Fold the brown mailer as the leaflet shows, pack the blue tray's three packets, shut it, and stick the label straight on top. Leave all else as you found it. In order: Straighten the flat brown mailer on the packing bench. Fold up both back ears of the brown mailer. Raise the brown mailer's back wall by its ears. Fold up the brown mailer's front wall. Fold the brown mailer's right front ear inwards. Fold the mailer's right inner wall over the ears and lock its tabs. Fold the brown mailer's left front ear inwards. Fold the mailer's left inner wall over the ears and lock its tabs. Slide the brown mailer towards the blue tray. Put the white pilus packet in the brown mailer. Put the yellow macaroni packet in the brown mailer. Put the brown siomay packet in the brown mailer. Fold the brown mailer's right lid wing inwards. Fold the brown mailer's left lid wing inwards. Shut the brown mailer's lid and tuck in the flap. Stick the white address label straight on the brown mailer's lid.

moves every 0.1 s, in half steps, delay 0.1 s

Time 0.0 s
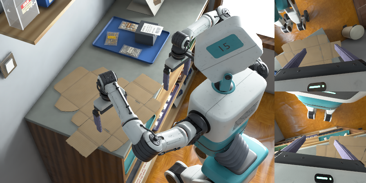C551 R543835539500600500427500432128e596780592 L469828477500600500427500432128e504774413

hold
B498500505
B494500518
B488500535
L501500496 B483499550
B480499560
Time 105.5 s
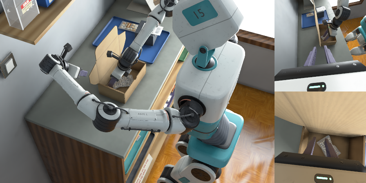C551 R463858556464591519547500588040e535767597 L435798521529577556589500454034e470761435

R477500458 L490500478
R477500458
R473500451
R470500446
R471500447500500500503
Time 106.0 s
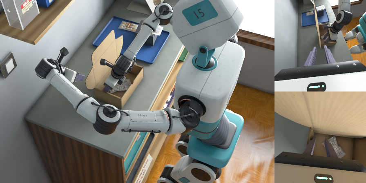C551 R457858546464591519547500588040e528770586 L433798517529578556589500454034e470762433

R478498459
R502484492
R522468522e519464528
R526454533e524458537
R526446529500498500500 L500500500
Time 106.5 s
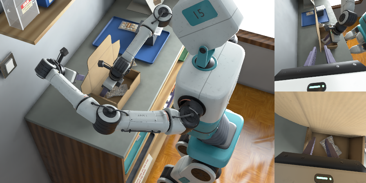C551 R456853541464591519547500588043e526769581 L433798517529578556589500453034e470762433

R530434536502492499500
R536430546501480497500
R536452553502464496500
R532482555504448495500
R532498555506442494500
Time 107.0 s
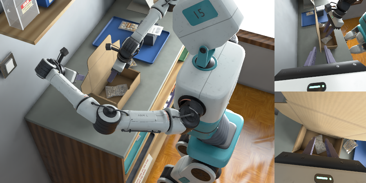C551 R465838552462591513528498596043e537759596 L433798517529578556589500453034e470762433

R531502553506442494500
R530504552505442493500
R533504552503442494500
R534504554504440495500
R534502554506440494500
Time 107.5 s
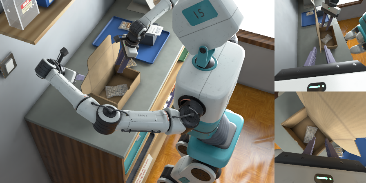C551 R473838566463593497478494597043e554764616 L433798517529578556589500454034e470762433

R533502552506442494500e547520533
R533504552504442495500e544518528
R534504554506440494500
R535502556506440494500
R535504556506440494500
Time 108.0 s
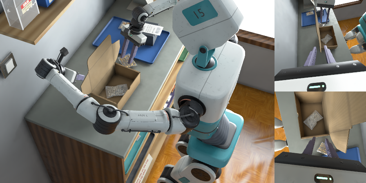C551 R483839582475595482425492566043e567770626 L433798517529578556589500454034e470762433

R535502556504440495511
R532504555504440495500
R524504553506442494530
R509504548506442494500
R491504545506440494520
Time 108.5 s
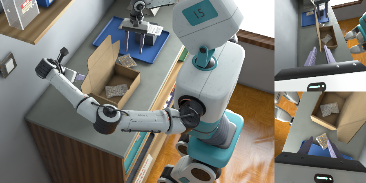C551 R491840597491597476401495515073e572775628 L433798517529578556589500454034e470762433

R472506540506440494500
R460508535507442496500
R461508528505452497500
R466506520503464498500
R479502512504480500500
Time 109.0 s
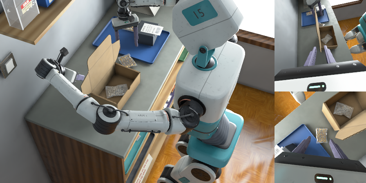C551 R483842606507598479406499465084e555777621 L432799517529578556589500454034e470762433

hold
hold
R500500500500500500500
hold
hold
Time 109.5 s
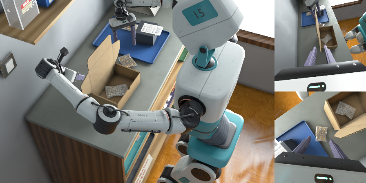C551 R482842607509598481409500459084e551777618 L433798517529578556589500454034e470762433

R500508496495504499497
R500518493488506495496
R499528491482510492500
R499536487476512491500
R504554479480510493500
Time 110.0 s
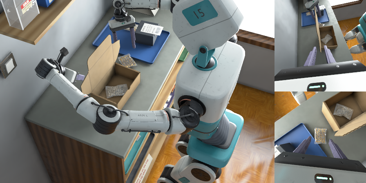C551 R482845606511595472407500464080e549781617 L433798517529578556589500454034e470762433

R507570473488506495500e502534503
R509566472495504499500
R507552477
R506540483
R505530488
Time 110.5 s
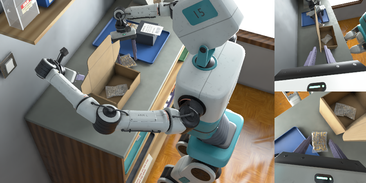C551 R484862599513591461405500469080e549790617 L433798517529578556589500454034e470762433

R501518495
hold
R500500500
R500500500500500500497
R500500500500500500496
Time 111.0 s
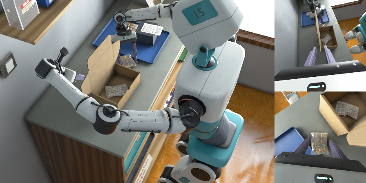C551 R484865598512591462405500469080e550791617 L433798517529578556589500454034e470762433

hold
R500500500500500500497
hold
R500500500500500500497
hold
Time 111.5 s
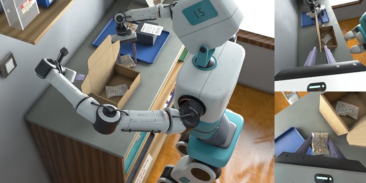C551 R484865598513591461405500469070e550791617 L433798517529578556589500454034e470762433

R500500500500500500497
hold
R500500500500500500497
hold
R500500500500500500497
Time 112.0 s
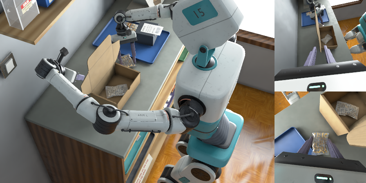C551 R484865598513591461405500469064e550791617 L433798517529578556589500454034e470762433

hold
R500500500500500500497
hold
R500500500500500500497
hold
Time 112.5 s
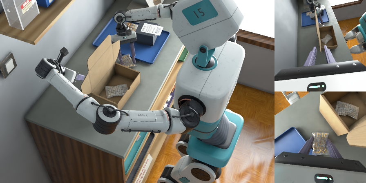C551 R484865598513591461405500469056e550791617 L433798517529578556589500454034e470762433

R500500500500500500497
hold
R500500500500500500497
hold
R500500500500500500497
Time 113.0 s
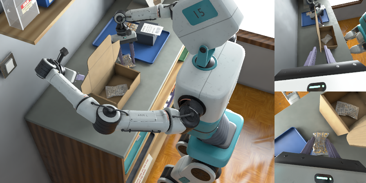C551 R484865598513591461405500469051e550791617 L433798517529578556589500454034e470762433

hold
R500500500500500500497
hold
R500500500500500500497
hold
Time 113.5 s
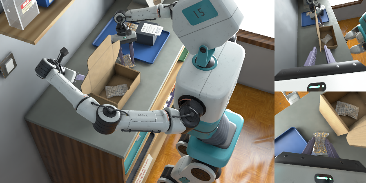C551 R484865598513591461405500469043e550791617 L433798517529578556589500454034e470762433

R500500500500500500497
hold
R500502500500500500497
hold
R500500500500500500497
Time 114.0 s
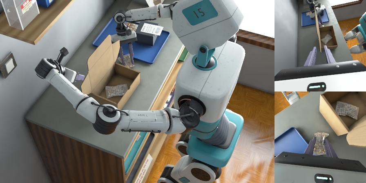C551 R484865598513591461405500469038e550791617 L433798517529578556589500454034e470762433

hold
R498500501500500500497
hold
R500502500500500500497
hold
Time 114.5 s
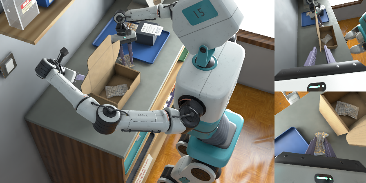C551 R484865598513591461405500469033e549791617 L433798517529578556589500454034e470762433

R500502500500500500497
hold
R500502500500500500497
hold
R500500500500500500497
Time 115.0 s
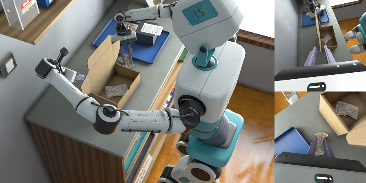C551 R484865598513591461405500469026e549792617 L433798517529578556589500454034e470762433

hold
R500500500500500500497
hold
R500502500500500500497
hold
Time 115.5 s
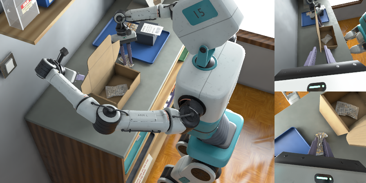C551 R484865598513591461405500469021e549791617 L433798517529578556589500454034e470762433

R500502500500500500497
hold
R500502500500500500497
hold
R500502500500500500497
hold
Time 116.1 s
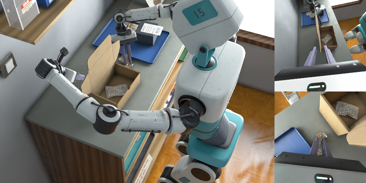C551 R484865598513591461405500469013e549792617 L433798517529578556589500454034e470762433

hold
hold
hold
R500500500
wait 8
R500484500
R498462501
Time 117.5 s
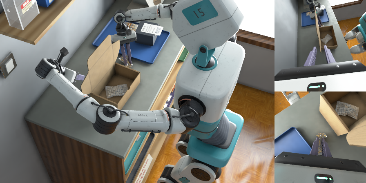C551 R484865598513591461405500469013e549791617 L433798517529578556589500454034e470762433

R498440501
R500428500
R500428500
R501440497
R501466497
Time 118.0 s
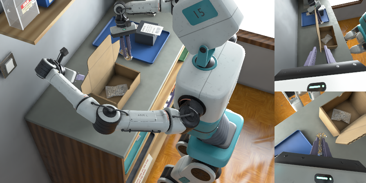C551 R484850598513591462405500469013e550784618 L433798517529578556589500453034e470762433

R500490500
hold
R500500500
hold
hold
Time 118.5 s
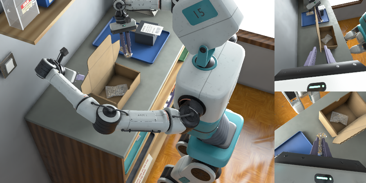C551 R484845598513591461405500469013e550783618 L433798517529578556589500454034e470762433

hold
hold
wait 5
R508470498501498502500
R522442490502494503500
R549442476506484506500
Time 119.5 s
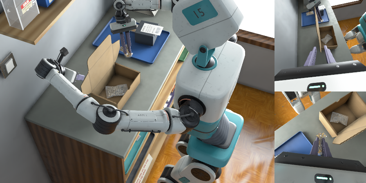C551 R485843598513591462405500468013e551781618 L432799517529578556589500454034e470762433

R575462463512474509500e565470536
R587482451514468512500e569474534
R580498439514464512500e553482522
R534506427517458513500
R482504418517456513500
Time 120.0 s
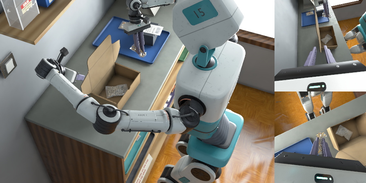C551 R503834586511596476416496446013e567774626 L433798517529578556589500453034e470762433

R442504421516460511500
R422504430514464512500
R413506435513468511500
R413512439512472512500
R429544451511478510500e441508442
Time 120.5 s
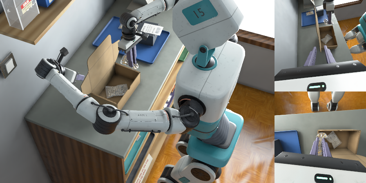C551 R488835566505600494441498419013e547771613 L433798517529578556589500454034e470762433

R453576467507484508500
R475594485503492505500
R492594498
R498578501
R500554500
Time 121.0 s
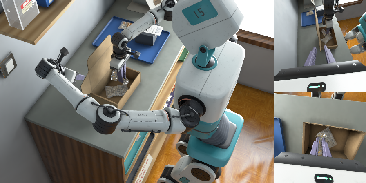C551 R477852558501600500452501412013e536779604 L433798517529578556589500454034e470762433

R500528500
hold
R501502502
hold
hold
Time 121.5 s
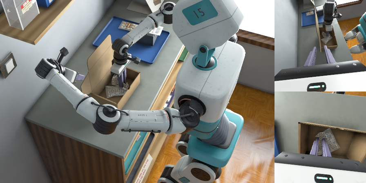C551 R477862558500600500452500412013e536783604 L433798517529578556589500454034e470762433

hold
hold
hold
hold
hold
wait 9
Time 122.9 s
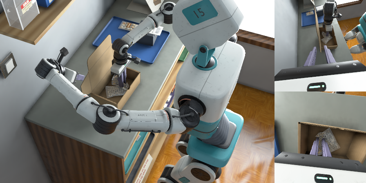C551 R477862558500600500452500412013e536783604 L433798517529578556589500454034e470762433

hold
hold
hold
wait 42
R499500498500498500538
R498500497500500500540
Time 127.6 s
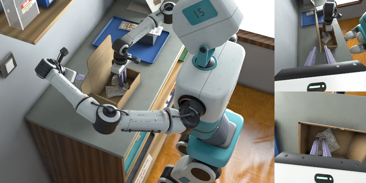C551 R477862558500600500452500412013e536783604 L433798517529578556589500454034e470762433

R497500495500500500540
R497500495500500500540
R498500497500500500540
R499496498500500500537
R500472500
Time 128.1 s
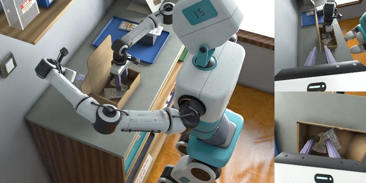C551 R476862557500600500452500412053e535783603 L433798517529578556589500454034e470762433

R500444500
R501418502500502500500
R508406509498506501500
R523422535494522501500
R540450565492540502500e563472560
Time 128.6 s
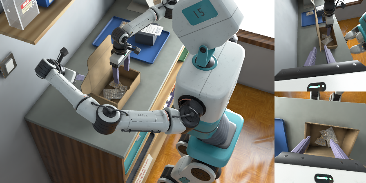C551 R478843559499600499449499414088e537775604 L432798517529578556589500453034e470762433

R551478584490552503500
R556494588489556504500
R557502589489556504500
R554502589489556504500
R555502590489558502500
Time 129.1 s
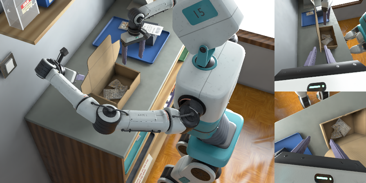C551 R492839582491599491414488450088e561773623 L433798517529578556589500453034e470762433

R555502590489558502500
R555502590489556504500e607514528
R555502590489556504500e606512519
R554500591490556503500e601514510
R555500593490556503500
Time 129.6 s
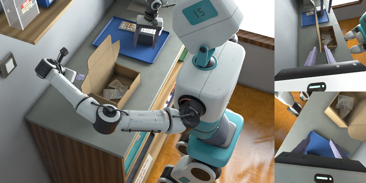C551 R506839605482598487402482499088e590777633 L433798517529578556589500453034e470762433

R555500593489556504500
R555500593489556504500
R552502592490556503500
R549502592490558503500
R534502589491558505500
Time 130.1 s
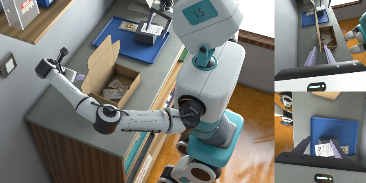C551 R521839631471595490417481552088e615783632 L433798517529578556589500453034e470762433

R515500584491556505500
R487502577489556504500
R463502571489558504500
R436502565491558505500e443484513
R416502559491556505497
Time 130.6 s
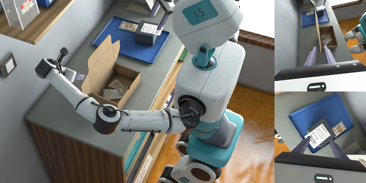C551 R522840653464593498458486589088e617784631 L433798517529578556589500454034e470762433

R405500556491556505496
R402502555491558505500
R401502556492558507500
R403502552492556507500
R419502543491546505500
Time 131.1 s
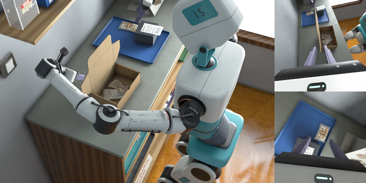C551 R495841671462592510517496598084e592780633 L433798517529578556589500454034e470762433

R438500532496536505500
R464500519499520503500
hold
hold
hold
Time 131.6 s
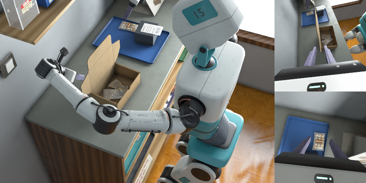C551 R484841676463592515538500592084e575780630 L433798517529578556589500454034e470762433

hold
hold
hold
R498500501
hold
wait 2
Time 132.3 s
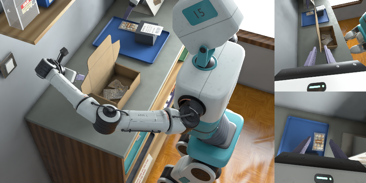C551 R484841677462591515538500593084e575780630 L433798517529578556589500454034e470762433

R495524496500502500497
R491550493500504500500
R494574494500504500500
R496584498
R500570500500500500497e496524500
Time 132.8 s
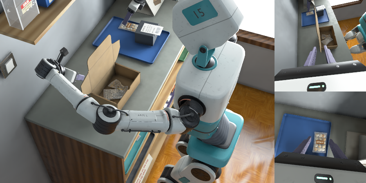C551 R482850675463592516540500592081e574784630 L433798517529578556589500454034e470762433

R500548500e495512499
R500532500
R500528500
R501518502
R501506502
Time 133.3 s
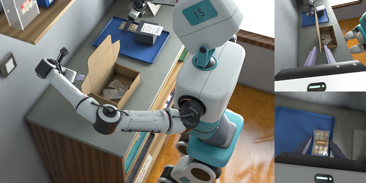C551 R482864675463592516540500592078e573789630 L433798517529578556589500454034e470762433

hold
R501502502500502500497
hold
R501502502500500500500
hold
R500502500500500500497
